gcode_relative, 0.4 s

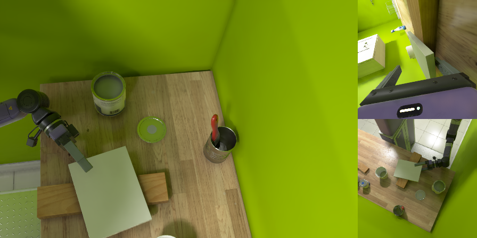R 179 -432 75, -81 -55 -18, 22 0 -98, 105. Camera -161 -523 1115, 41 -17 -90, -16 -98 12

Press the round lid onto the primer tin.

G91 G1 X34.8 Y24.0 Z3.9 A0.4 B-0.1 C0.8 S105.3
